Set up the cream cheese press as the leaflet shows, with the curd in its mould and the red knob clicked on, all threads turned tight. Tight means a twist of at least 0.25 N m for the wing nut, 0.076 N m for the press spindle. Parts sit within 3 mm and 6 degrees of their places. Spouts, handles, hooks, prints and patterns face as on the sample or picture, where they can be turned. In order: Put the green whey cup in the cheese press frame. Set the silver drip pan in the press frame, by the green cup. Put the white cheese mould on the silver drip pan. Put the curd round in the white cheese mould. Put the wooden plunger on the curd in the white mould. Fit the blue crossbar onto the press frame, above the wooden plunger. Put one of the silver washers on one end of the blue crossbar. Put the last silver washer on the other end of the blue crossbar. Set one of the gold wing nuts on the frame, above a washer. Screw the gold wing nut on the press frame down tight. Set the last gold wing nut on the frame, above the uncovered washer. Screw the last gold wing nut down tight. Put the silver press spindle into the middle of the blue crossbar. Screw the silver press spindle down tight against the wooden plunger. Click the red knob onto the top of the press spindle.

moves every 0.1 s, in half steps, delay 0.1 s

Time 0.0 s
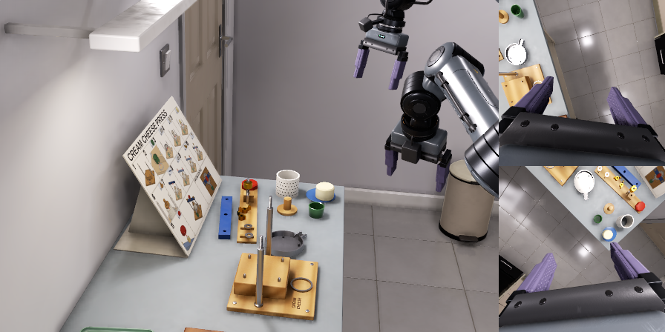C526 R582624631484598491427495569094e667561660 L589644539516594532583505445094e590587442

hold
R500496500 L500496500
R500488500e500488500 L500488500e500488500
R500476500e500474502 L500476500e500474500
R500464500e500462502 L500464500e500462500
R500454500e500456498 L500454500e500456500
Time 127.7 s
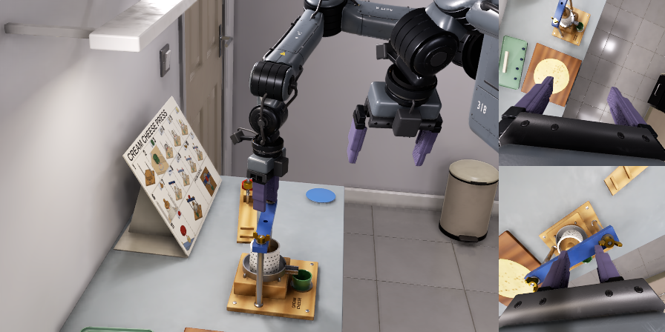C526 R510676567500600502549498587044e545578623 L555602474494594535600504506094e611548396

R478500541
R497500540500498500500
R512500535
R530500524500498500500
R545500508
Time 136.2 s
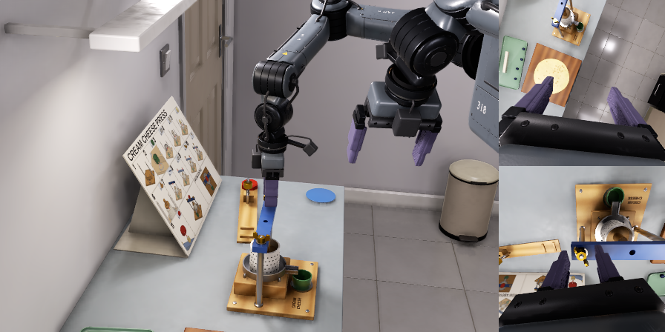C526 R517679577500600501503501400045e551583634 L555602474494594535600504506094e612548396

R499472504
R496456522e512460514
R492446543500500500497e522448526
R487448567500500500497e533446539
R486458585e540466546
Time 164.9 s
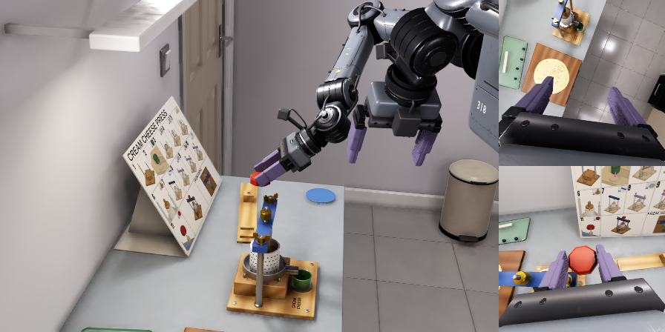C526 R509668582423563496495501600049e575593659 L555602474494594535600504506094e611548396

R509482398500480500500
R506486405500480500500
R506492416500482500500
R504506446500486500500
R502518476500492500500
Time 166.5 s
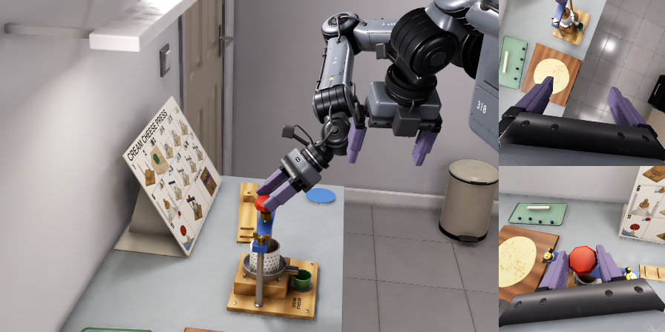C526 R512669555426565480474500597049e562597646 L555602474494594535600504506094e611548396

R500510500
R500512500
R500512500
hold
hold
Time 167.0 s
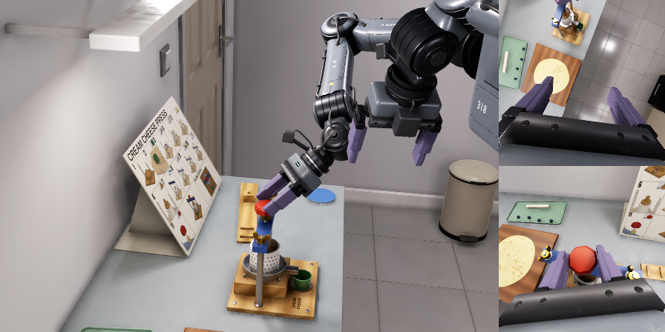C526 R512671555426564480474500597049e561597646 L555602474494594535600504506094e611548396

R498512500
R498520500
R496528499
R494534499
R494538499
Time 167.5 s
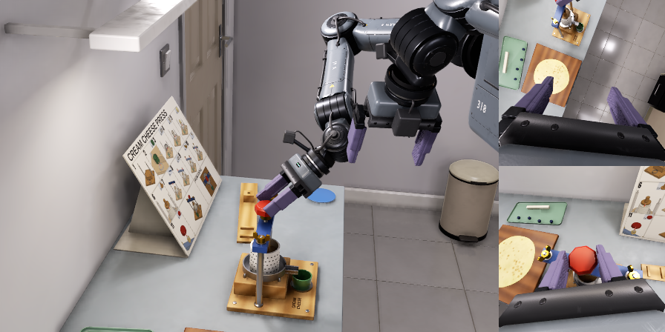C526 R512671555425563480474500597049e562597646 L555603474494594535600504506094e611548396

R494542499
R494544499
hold
R501500496500500500500 L501500496
hold
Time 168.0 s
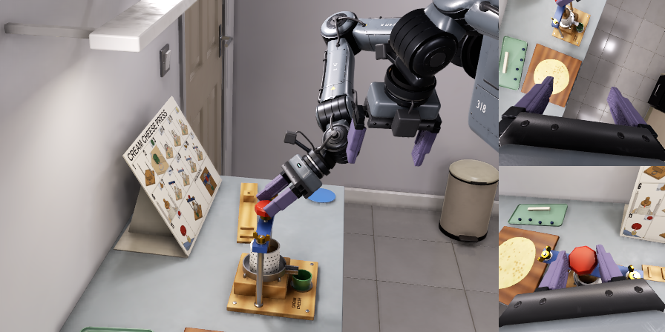C526 R512671555424562480474500597049e562597647 L555603474494594535600505506094e611549396

L502498500
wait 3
R501498494
hold
hold
R501498496500500500517
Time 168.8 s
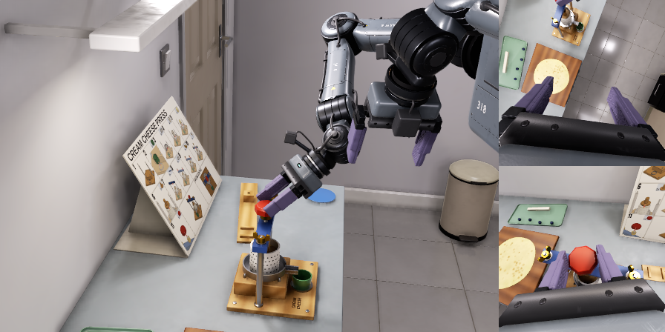C526 R512671555424562480475500597049e562597646 L555603474494594535600504506094e611548396

hold
hold
hold
hold
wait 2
R504490501
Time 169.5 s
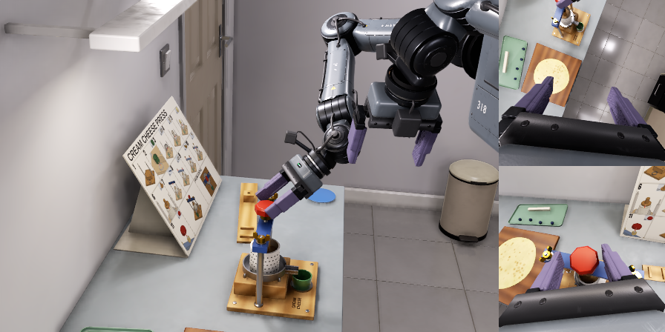C526 R512671554424562480475500597066e562597646 L555603474494594535600504506094e611548396

R508478501
R512462502
R518448503
R525436507e494486499
R531430510500500498500e480478486
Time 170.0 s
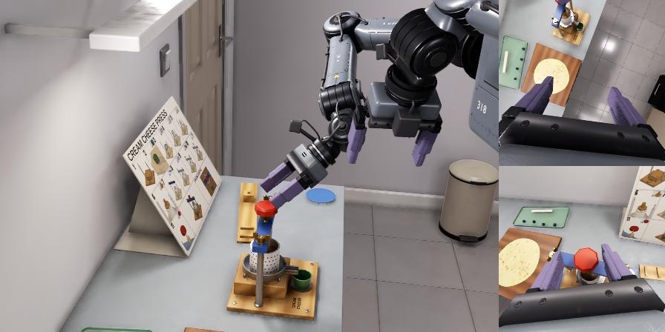C526 R516661555424562480474500597066e563596648 L555603474494594535600504506094e611548396

R531430510e469472472
R529438509e462460464
R519454508e469470470
R509472506e481490480
R506490503
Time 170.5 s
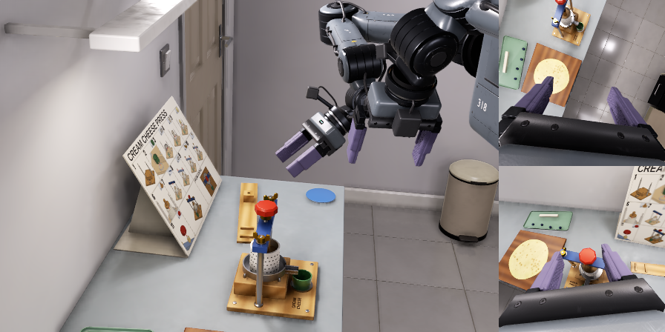C526 R523645557425562479474501597066e557589642 L555603474494594535600504506094e611548396

hold
hold
hold
hold
hold
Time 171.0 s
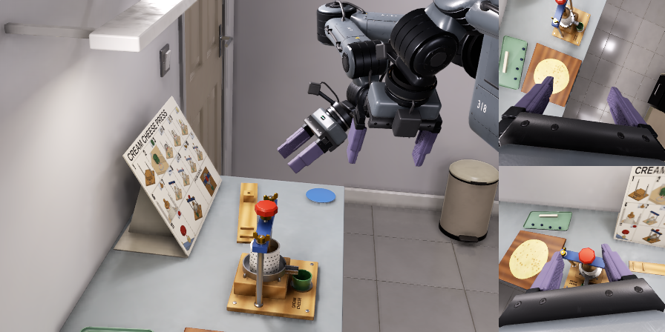C526 R523644557425563480474500597066e556589641 L555603474494594535600504506094e611548396

hold
hold
hold
hold
hold
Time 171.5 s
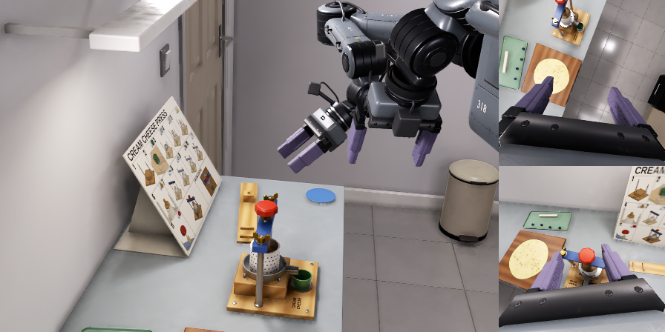C526 R523644557425563480474500597066e556589641 L555603474494594535600504506094e611548396

done
